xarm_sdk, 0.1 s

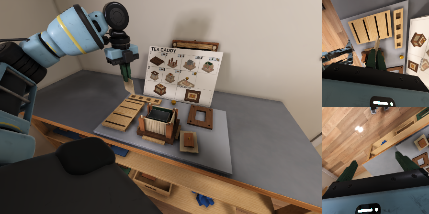R 401 -161 1140, 0 0 -100, 0 100 0, 110. L 461 465 1060, 0 0 -100, 100 -9 0, 5. Head 40 39. Camera 190 55 1291, 59 50 -64, 64 -77 0
right.set_servo_cartesian([401.1, -161.2, 1139.8, 180.0, 0.0, 180.0])
right.set_gripper_position(850)
left.set_servo_cartesian([460.5, 465.4, 1059.9, -179.9, -0.1, 84.9])
left.set_gripper_position(36)
head.move(40.0, 39.5)

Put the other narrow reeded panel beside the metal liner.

right.set_servo_cartesian([401.0, -161.1, 1139.5, 180.0, 0.0, 179.9])
left.set_servo_cartesian([457.3, 424.8, 1060.2, -179.9, -0.2, 61.5])
left.set_gripper_position(3)
